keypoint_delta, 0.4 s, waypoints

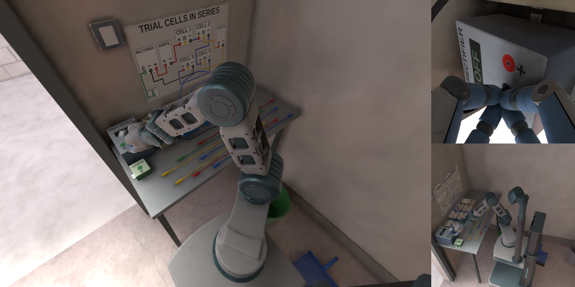R -340 573 505, -63 63 44, -16 45 -88, 3, tips 0 -14 156, 8 0 153, 0 8 154, -12 0 156. Base. Head -34 50. Camera 696, 0 77 64, 100 0 0

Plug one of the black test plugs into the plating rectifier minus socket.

R500502500501505496503501504t500534473i459500458m500458457r546500453 B500500500
